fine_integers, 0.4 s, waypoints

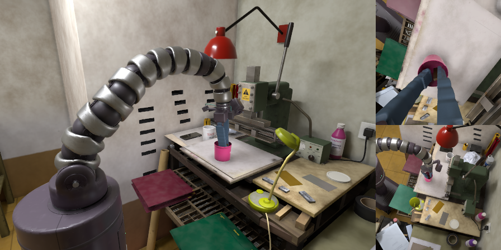R 619 246 188, 9 1 -100, 60 80 7, 20. Camera 220 -642 594, 23 93 -30, 97 -24 -1
61905,24619,18799,9721,28957,634,2020

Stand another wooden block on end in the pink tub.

61829,24619,18794,9727,29017,688,2974
